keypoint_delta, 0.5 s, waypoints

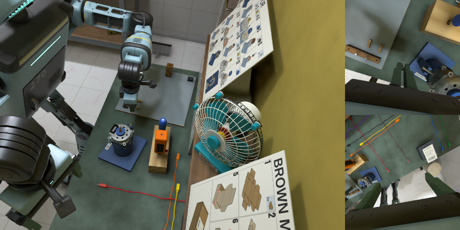R -191 519 154, 0 100 -1, -45 -1 -89, 110. L -94 813 619, 0 100 0, -1 0 -100, 8. Base. Camera 943, 7 81 59, 100 -9 0

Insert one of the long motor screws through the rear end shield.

R500500500499500500500501499 L512455397511499504494500492 B500500500
